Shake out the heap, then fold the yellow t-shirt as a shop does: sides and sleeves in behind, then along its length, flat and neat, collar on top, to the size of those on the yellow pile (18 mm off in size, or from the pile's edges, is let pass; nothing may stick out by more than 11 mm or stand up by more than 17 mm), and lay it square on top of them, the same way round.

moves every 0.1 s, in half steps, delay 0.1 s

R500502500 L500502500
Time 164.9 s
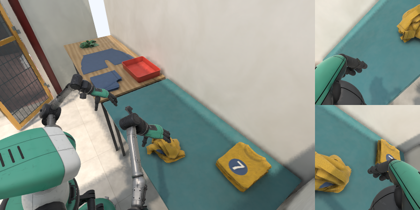C542 R495668371500600500593499537096t515488623i521606624m504606625r487607622l472604602e481655283 L420669435500600500407500463096t515512623i521394624m504394625r487393622l472396602e335677431

B502502502
B507507506
B515515511
B522522516
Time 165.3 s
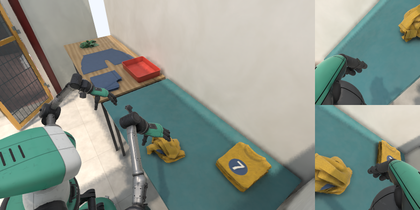C542 R495668374501600501592499538096t515488623i521606624m504606625r487607622l472604602e482655285 L419668437500600500408500462096t515512623i521394624m504394625r487393622l472396602e335677432

B527528520
B531533524
B534536526
B536537528
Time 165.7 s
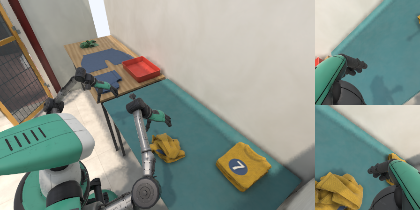C542 R497668403500600501589499545096t515488623i521606624m504606625r487607622l472604602e491655314 L417669460500600500411500455096t515512623i521394624m504394625r487393622l472396602e333677449

B535536527
B533534526
B529531523
B525526519
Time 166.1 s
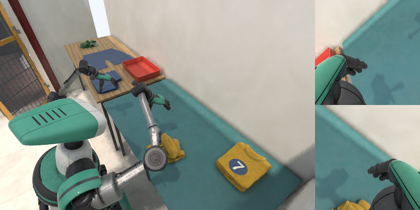C542 R497669429500600500586500551096t515488623i521606624m504606625r487607622l472604602e496655337 L414669481500600499414499449096t515512623i521394624m504394625r487393622l472396602e331677462

B519519514
R499500494 B512512509
hold
hold
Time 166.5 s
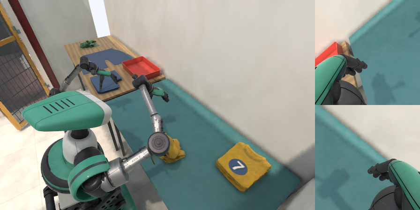C542 R496669444500600500584500554096t515488623i521606624m504606625r487607622l472604602e500655354 L411669492500600499416499446096t515512623i521394624m504394625r487393622l472396602e328677472

hold
hold
hold
hold
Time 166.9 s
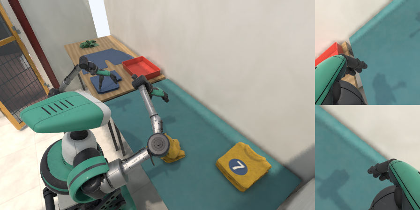C542 R496668442500600501584499554096t515488623i521606624m504606625r487607622l472604602e500655354 L411669491500600500416500446096t515512623i521394624m504394625r487393622l472396602e328677471

hold
hold
hold
Le506504504
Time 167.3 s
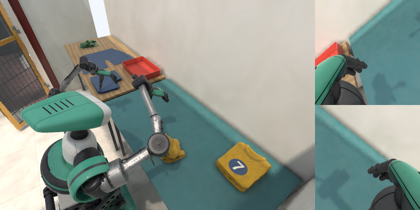C542 R496668443500600500584499554096t515488623i521606624m504606625r487607622l472604602e500655354 L411669491500600500416500446096t515512623i521394624m504394625r487393622l472396602e329677471

Re499502503 Le512512510
Le516512510
Le513510509
L497502499e516512510
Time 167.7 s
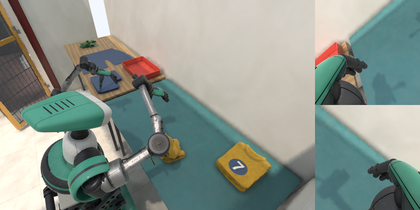C542 R496668443500600500584500554096t515488623i521606624m504606625r487607622l472604602e500655354 L411669491500600499416500446096t515512623i521394624m504394625r487393622l472396602e330679473

Le517516512
L498502501
Le516514510
L498500501500498500500
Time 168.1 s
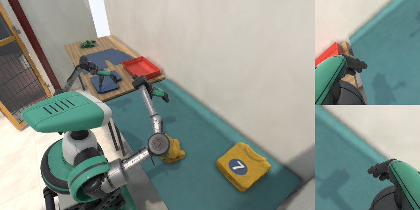C542 R496668443500600500584500554096t515488623i521606624m504606625r487607622l472604602e500655354 L411669491500600499416499446096t515512623i521394624m504394625r487393622l472396602e334683475

Le519512511
Le521514512
Le521516512
L498504501e521514510
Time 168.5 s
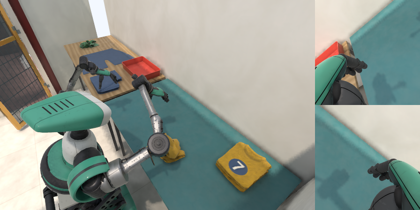C542 R496668443500600500584500554096t515488623i521606624m504606625r487607622l472604602e500655354 L411669491500600499416500446096t515512623i521394624m504394625r487393622l472396602e338686477

Le520510508
R501500497 L501502497t500496501i500504501m500504500r500505500l500503502e520510508
R503500492e502488490 L508502494501504497500t500490501i500510501m500510500r500510500l500507504e514506506
R506500486501502497500e504480480 L520504490500510496500t500489501i500512501m500512500r500512500l500509504
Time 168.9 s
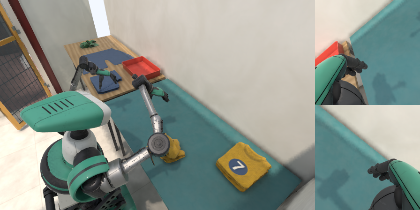C542 R496668442500600500584499554096t515488623i521606624m504606625r487607622l472604602e500655354 L411669491500600499416500446096t515510624i521397625m504396625r488396622l472397603e341688478

R510496479501504497500e505480478 L530506489501516493500t500487500i500512500m500512500r500512500l501509504
R513492471501506497500 L539506485501520488500t500488500i500511500m500512500r500512500l501508503
R515494463503506496500 L547510479500524487500t500488500i500511500m500512500r500512500l500509502
R518490460502508495500e509482460 L555510475499528485500t500488500i500511500m500512500r500512500l500509501
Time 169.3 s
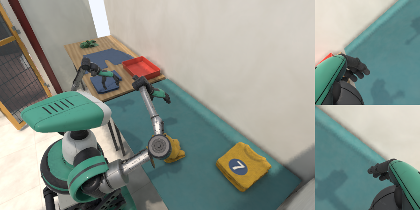C542 R499667437503600501586497552096t515488623i521606624m504606625r487607622l472604602e501652349 L419670488507600499410506457065t515493624i521413626m504412625r488412622l473409608e342689479

R521492456502508495500e506472454 L556512474499528485500t500493500i500502500m500501500r500505500l500506500
R521490456502506495500 L554514473499528485500t500501500i500501500m500501500r500501500l500501500
R522492454503506496500 L554516473501528484500t500498500i500503500m500503500r500502500l500504500
R523492453503508496500 L554518473500528482500t500489498i500508499m500505499e512516501
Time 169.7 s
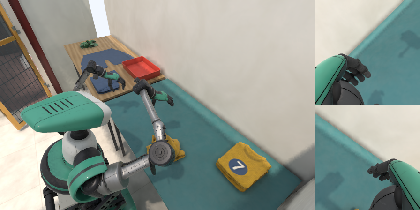C542 R504664427507600503588492546096t515488623i521606624m504606625r487607622l472604602e504649337 L433672481518598497404517480052t515487625i521420626m504419625r488420622l473417609e343691479

R524494454500508496500e504486453 L553518471498528483500t500499500i500501500m500501500r500501500l500501500e514516502
R523494453500508496500e500480446 L553518471499528485500t500501500i500499500m500501500r500501500l500501500
R524492450502508495500 L550518471501528484500i500498500
R526492449502506495500 L549520469500528482500
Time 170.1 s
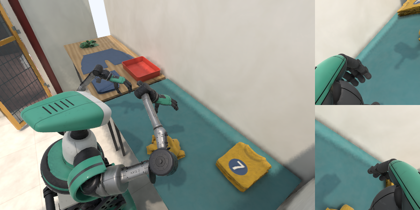C542 R509663418510599504590489541096t515488623i521606624m504606625r487607622l472604602e504647329 L444675476527596492404527498046t515483624i521422625m504422625r488422622l473419609e345692479

R527492451503506496500 L550522471498528483500
R526494449503508496500 L550524471499528485500
R526494449502508495500 L547522470501528484500
R527494446500508496500 L547522468501528484500
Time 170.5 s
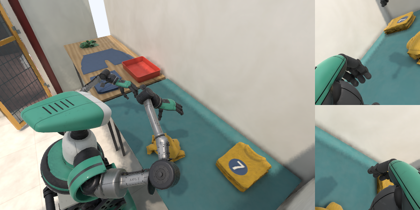C542 R515661406515599506592484536096t515488623i521606624m504606625r487607622l472604602e505648316 L456680468536592484410539521046t515484624i521423625m504422625r488422622l473420609e348693480

R529496445500506496500 L546524466499528485500e535520507
R529496445502506495500 L546524466499528485500e545534505
R529496445502508495500 L546524466499528485500
R529496445502508495500 L544524467499528485500
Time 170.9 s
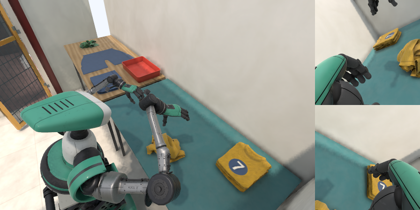C542 R521659395518598506593481531096t515488623i521606624m504606625r487607622l472604602e504650308 L465684460541588477420547537046t515484624i521423625m504422625r488422622l473420609e354697481

R528496444502508495500 L543526465495528485500
R530496443500510496500 L542528463491528487500
R531498442500510496500 L542530463490528489500
R533498441501510493500 L542530463490528489500
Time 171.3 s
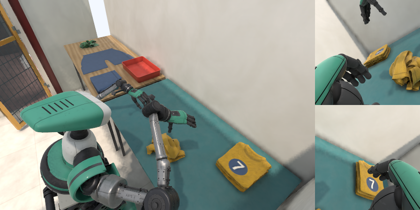C542 R527658383522597506594477525096t515488623i521606624m504606625r487607622l472604602e502653297 L475688452544582464435557551046t515484624i521423625m504422625r488422622l473420609e367707480

R534498438501510493500 L541534462488528490500
R533498437501510493500 L543536461488526490500
R535498436501510493500 L542536459488526490500
R535498436502510495500 L539538458488528490500
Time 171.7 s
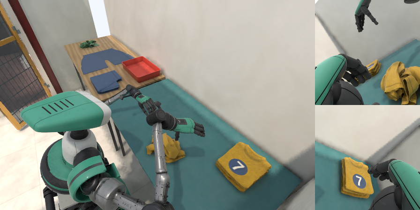C542 R535657369528596505594472517096t515488623i521606624m504606625r487607622l472604602e498657287 L484695443540575448451566558046t515484624i521423625m504422625r488422622l473420609e381715475

R536498433502510495500 L539540458488528490500
R535500436499508494500 L538538459489526492500
R530500445499508494500 L533534463490522494500
R524498454500508496500 L526528471493518495500
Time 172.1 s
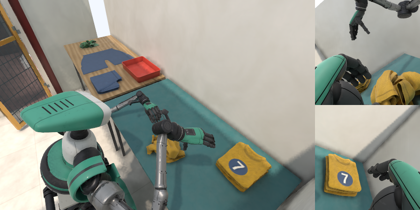C542 R543657355532595503594468511096t515488623i521606624m504606625r487607622l472604602e493661278 L492702433533568434468573560046t515484624i521423625m504422625r488422622l473420609e394721468

R517500467501504497500 L518522478495514494500
R512502479501502497500 L511514486496508496500
R506502490 L505508493
hold
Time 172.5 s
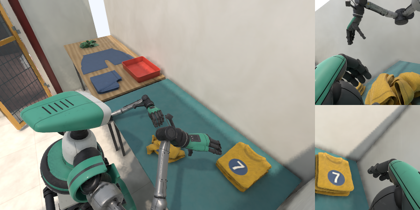C542 R547656349534594503594466508096t515488623i521606624m504606625r487607622l472604602e489663273 L496706428529564429476577559046t515484624i521423625m504422625r488422622l473420609e401722463

hold
hold
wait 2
L498504501
R498504501
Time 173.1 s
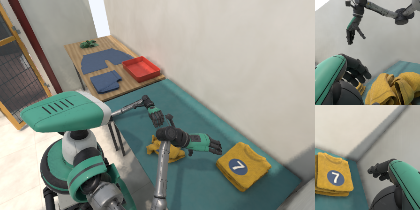C542 R547656349534594503594466508096t515488623i521606624m504606625r487607622l472604602e489663273 L496706428529564429476577559046t515484624i521423625m504422625r488422622l473420609e402722463

hold
hold
hold
L501506497
L502512495
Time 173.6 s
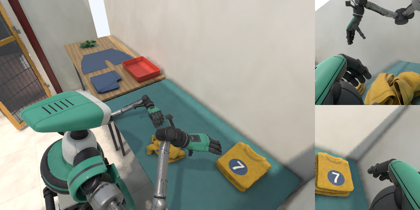C542 R546657349534594503594466508096t515488623i521606624m504606625r487607622l472604602e489663273 L496707428529564429476577559046t515484624i521423625m504422625r488422622l473420609e401722463

L502518490500502500500
L503522487
L504524482
L507524479e501504497
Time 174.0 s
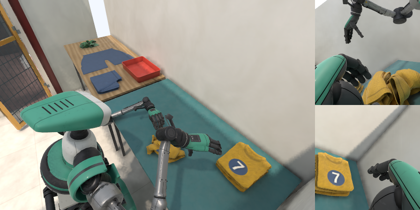C542 R547657349534594503594466508096t515488623i521606624m504606625r487607622l472604602e489663273 L496711425528564428477577560046t515484624i521423625m504422625r488422622l473420609e402724461

L508518476503500501500e502504499
L510514475e506504495
L510510470500500500500
L510508470
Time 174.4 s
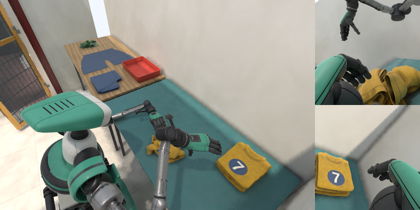C542 R547657349534594503594466508096t515488623i521606624m504606625r487607622l472604602e490664273 L498713421528565429476576560046t515484624i521423625m504422625r488422622l473420609e402725461

L509506473
L508504476
L506504481
L504502487
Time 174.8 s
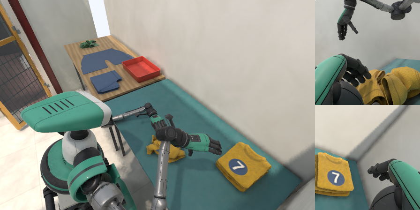C542 R547657349534594503594466508096t515488623i521606624m504606625r487607622l472604602e490664273 L500714415528565429476576560046t515484624i521423625m504422625r488422622l473420609e404726458

hold
L501502497
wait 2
Lr500501500l500501500
L498502501t500495500i500504500m500505500r500505500l500506500
L498504501
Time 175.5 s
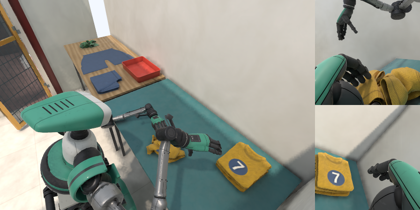C542 R547657349534594503594466508096t515488623i521606624m504606625r487607622l472604602e490664273 L501714413528565429476576560046t515484624i521423625m504422625r488422622l473420609e404726458

L499504503i500505500m500505500r500505500l500506500
L499504503t500496500i500504500m500505500r500505500l500505500
L498504501i500504500m500505500r500505500l500505500
L498504501t500496500i500504500m500505500r500505500l500505500
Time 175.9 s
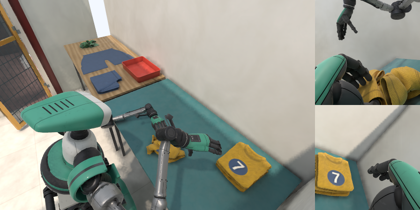C542 R547657349534594503594466508096t515488623i521606624m504606625r487607622l472604602e489664273 L500715414528565429476576560035t515479624i521428625m504429625r488429622l472428609e404726458

L498504501t500496500i500504500m500505500r500505500l500505500
L499504503t500496500i500504500m500505500r500505500l500505500
L499504503t500496500i500504500m500505500r500505500l500505500
L498504501t500496500i500504500m500505500r500505500l500505500
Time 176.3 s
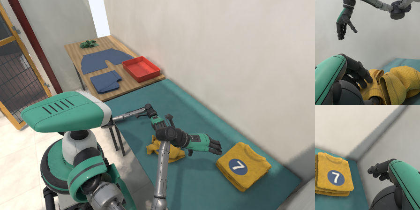C542 R547657349534594503594466508096t515488623i521606624m504606625r487607622l472604602e489664273 L500715414528565429476576560024t515474624i521434625m504436625r488436622l472435609e404726458

L498504501t500496500i500504500m500505500r500505500l500505500
L500504500t500496500i500504500m500505500r500505500l500505500
Lt500495500i500504500m500505500r500505500l500505500
L500502500t500495500i500505500m500505500r500505500l500505500
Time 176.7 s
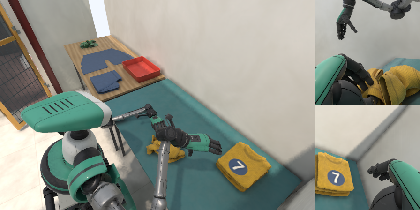C542 R546657349534594503594466508096t515488623i521606624m504606625r487607622l472604602e489664273 L500716414528565429476576560015t515470624i521438625m504441625r488442622l472441609e404726458

Lt500495500i500505500m500505500r500506500l500505500
Lt500495500i500505500m500505500r500506500l501505500
Lt499495500i500505500m500506500r500506500l501505500
Lt500495500i500505500m500506500r500505500
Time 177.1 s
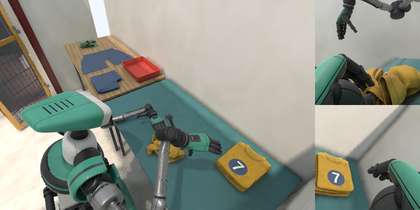C542 R547657349534594503594466508096t515488623i521606624m504606625r487607622l472604602e489664273 L500716414528565429476576560002t515464625i521444626m504448626r488449622l472448609e404726458

Lt500494499i500506499m500505499
Lt500491499i500507499l500501500
Lt500496499
Lt501488496m500505497
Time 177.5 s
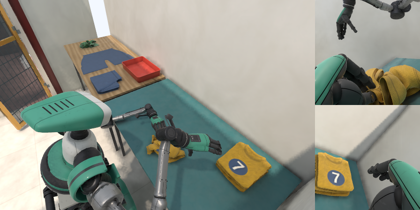C542 R547657349534594503594466508096t515488623i521606624m504606625r487607622l472604602e489664273 L500716414528565429476576560000t515464626i521447626m504450627r488453622l473451609e404726458

Lt502474490i498513495m501509496
Lt504462482i498519491m502512494
Lt505458479i498521490m502514493
hold
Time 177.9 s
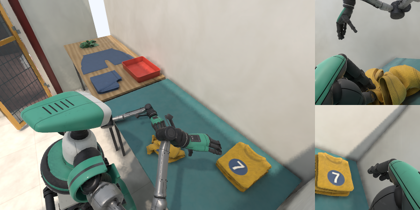C542 R547657349534594503594466508096t515488623i521606624m504606625r487607622l472604602e489664273 L500716414528565429476576560000t515463626i520449626m506450627r488453622l473451609e404726458

hold
Lm501514492
Li498522489
hold
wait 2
